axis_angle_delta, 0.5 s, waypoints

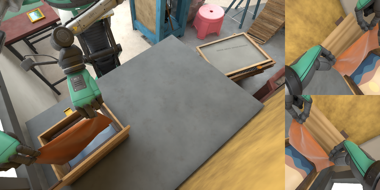R 702 -278 1086, 11 7 -99, 82 56 13, 0, tips 15 43 124, 22 55 125, 5 51 125, -10 43 56, -22 41 51. L 647 -94 1089, 15 -1 -99, -99 -2 -15, 0, tips 16 -50 121, 22 -54 126, 5 -49 124, -10 -43 56, -22 -42 51. Base. Camera 896 9 1537, -47 13 -87, 38 92 -6

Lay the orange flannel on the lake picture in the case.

right position: 2.3 1.1 -6.0; rotation: 0.58 -0.81 0.07 5.6; thumb: 0.5 3.7 -2.2; index: -0.3 -1.9 -0.9; middle: -0.1 -1.7 -1.1; ring: 0.0 0.0 0.0; little: 0.0 0.0 0.0
left position: 2.4 1.1 -5.9; rotation: 0.07 -1.00 0.01 5.5; thumb: 0.4 -2.9 -1.8; index: -0.3 1.9 -0.9; middle: -0.1 1.5 -1.0; ring: 0.0 0.0 0.0; little: 0.0 0.0 0.0
base: 0.0 0.0 0.0
